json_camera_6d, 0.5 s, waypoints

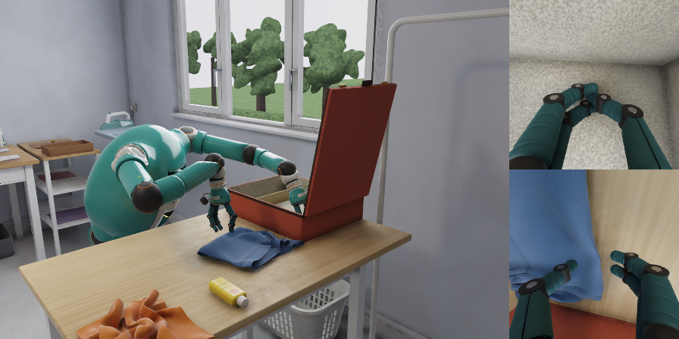R -108 207 1512, 14 98 13, -75 2 67, 48, tips 0 -34 146, 12 32 147, -12 32 147. L 214 211 1608, 38 90 -20, -76 18 -63, 0, tips 0 -2 141, 12 -3 144, -12 10 136. Base. Camera 624, -1 -97 -25
{"right": {"position": [-0.108, 0.207, 1.512], "rotation": [-0.651, 0.194, -0.734, -0.746, 0.016, 0.666], "gripper": 0.048, "thumb": [0.000, -0.034, 0.146], "index": [0.012, 0.032, 0.147], "middle": [-0.012, 0.032, 0.147]}, "left": {"position": [0.214, 0.211, 1.608], "rotation": [0.530, -0.390, -0.753, -0.759, 0.178, -0.627], "gripper": 0.000, "thumb": [0.000, -0.002, 0.141], "index": [0.012, -0.003, 0.144], "middle": [-0.012, 0.010, 0.136]}, "base": [0.000, 0.000, 0.000]}

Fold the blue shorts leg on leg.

{"right": {"position": [-0.065, 0.183, 1.496], "rotation": [-0.668, 0.226, -0.709, -0.733, -0.035, 0.679], "gripper": 0.050, "thumb": [0.000, -0.034, 0.146], "index": [0.012, 0.033, 0.147], "middle": [-0.012, 0.033, 0.147]}, "left": {"position": [0.212, 0.237, 1.618], "rotation": [0.538, -0.363, -0.761, -0.757, 0.188, -0.625], "gripper": 0.001, "thumb": [0.000, -0.020, 0.129], "index": [0.012, 0.012, 0.136], "middle": [-0.012, 0.015, 0.137]}, "base": [0.000, 0.000, 0.000]}
